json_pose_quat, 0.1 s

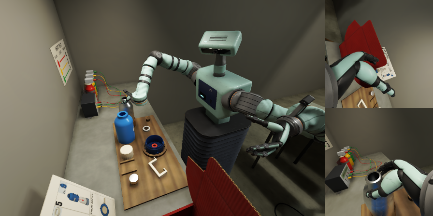R 576 -212 224, 66 -48 -57, -59 -81 0, 60, tips 13 3 104, 18 76 105, 3 75 105. L 296 455 426, 85 -52 8, -50 -76 42, 81, tips 13 10 103, 18 -89 104, 3 -89 105. Base. Camera 639 661 707, -29 -79 -54, -94 34 1
{"right": {"position": [0.576, -0.212, 0.224], "rotation": [0.143, 0.844, -0.273, 0.439], "gripper": 0.060, "thumb": [0.013, 0.003, 0.104], "index": [0.018, 0.076, 0.105], "middle": [0.003, 0.075, 0.105]}, "left": {"position": [0.296, 0.455, 0.426], "rotation": [0.347, 0.677, -0.039, 0.648], "gripper": 0.081, "thumb": [0.013, 0.010, 0.103], "index": [0.018, -0.089, 0.104], "middle": [0.003, -0.089, 0.105]}, "base": [0.000, 0.000, 0.000]}

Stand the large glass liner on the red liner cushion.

{"right": {"gripper": 0.049, "thumb": [0.013, 0.009, 0.104], "index": [0.018, 0.070, 0.105], "middle": [0.003, 0.070, 0.105]}, "left": {"rotation": [0.346, 0.677, -0.039, 0.648]}}
